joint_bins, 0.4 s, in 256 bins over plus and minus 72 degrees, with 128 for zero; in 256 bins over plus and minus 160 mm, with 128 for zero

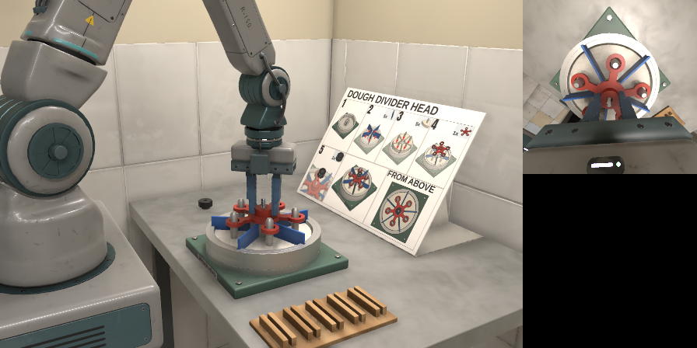R joints -20 26 -5 127 5 28 -39, 438 108 922, 0 1 -100, 77 -64 -1, 31. Torso joints 561. Base. Camera 23 -659 1257, 45 84 -30, 88 -47 0

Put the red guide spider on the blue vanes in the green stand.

128 128 128 128 128 128 128 102 128 128 128 128
